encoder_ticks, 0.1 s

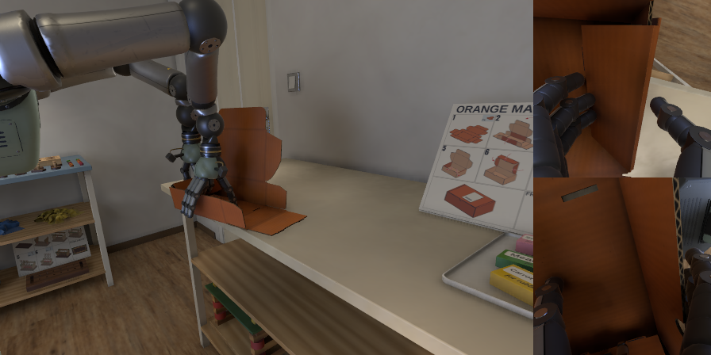R joints 103 12 -121 94 -62 17 -10, 494 -48 25, -11 1 -99, -99 -2 10, 126, tips 0 -76 145, 23 74 147, 0 74 147, -23 74 147. L joints 105 17 -117 99 -71 9 92, 512 96 54, 1 9 -100, -21 97 9, 61, tips 0 41 145, 23 -48 147, 0 -38 146, -23 -37 147. Torso joints 703. Base. Camera 127 -892 326, 54 81 -24, 82 -57 -7
3222,2185,676,3122,1344,2238,1939,126,0,-76,145,23,74,147,0,74,147,-23,74,147,3238,2243,721,3173,1239,2152,3095,61,0,41,145,23,-48,147,0,-38,146,-23,-37,147,703,0,0,2048

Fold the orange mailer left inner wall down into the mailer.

3215,2179,671,3102,1339,2255,1933,126,0,-75,144,23,74,147,0,73,147,-23,74,147,3231,2248,712,3171,1253,2155,3096,57,0,40,145,23,-48,147,0,-35,146,-23,-32,147,702,0,0,2048
